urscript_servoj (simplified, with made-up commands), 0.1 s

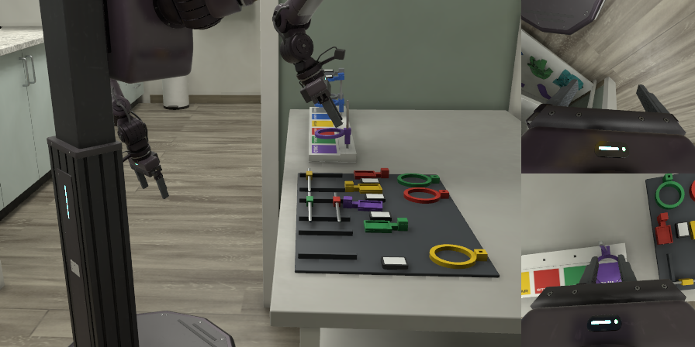R joints 115 43 -132 125 -76 -24 36, 443 -284 925, 35 -36 -86, -74 -68 -2, 36. L joints 41 65 -125 111 12 -43 96, 220 269 638, 30 0 -96, 0 100 0, 110. Torso joints 734. Base. Camera -684 -1293 1305, 62 72 -33, 76 -66 -1
right: servoj([2.0111, 0.7587, -2.3101, 2.1730, -1.3311, -0.4199, 0.6212])
right: rq_move(172)
left: servoj([0.7118, 1.1370, -2.1785, 1.9384, 0.2063, -0.7581, 1.6769])
left: rq_move(0)
set_torso([0.734])
set_base([0.000, 0.000, 0.0000])

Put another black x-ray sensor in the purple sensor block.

right: servoj([2.0361, 0.7587, -2.3013, 2.1978, -1.3763, -0.3513, 0.7463])
left: servoj([0.7113, 1.1352, -2.1779, 1.9365, 0.2050, -0.7580, 1.6784])
set_base([0.000, 0.000, -0.0002])
